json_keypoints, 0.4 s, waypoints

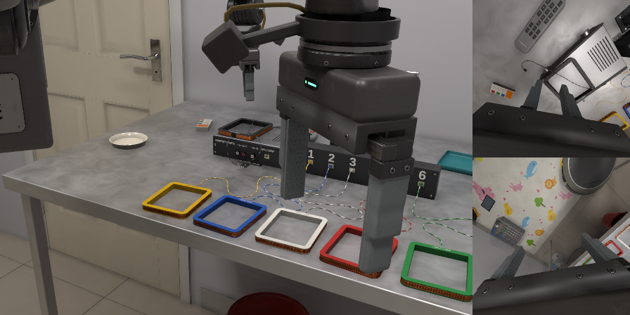R 342 -483 262, 0 0 -100, 0 100 0, 110. L 625 347 136, 5 -2 -100, -27 -96 1, 35. Base. Camera 148 -772 444, 34 86 -37, 93 -37 1
{"right": {"points": [342.5, -483.2, 381.6, 342.1, -548.4, 261.7, 341.6, -418.4, 261.4]}, "left": {"points": [619.4, 349.4, 256.0, 617.8, 320.3, 136.4, 632.6, 372.9, 135.9]}, "base": [0.0, 0.0, 0.000]}

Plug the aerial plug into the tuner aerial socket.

{"right": {"points": [340.5, -486.3, 380.4, 340.3, -551.1, 260.3, 339.8, -421.1, 260.5]}, "left": {"points": [639.6, 415.1, 229.7, 655.1, 390.9, 110.0, 639.2, 443.2, 109.9]}}
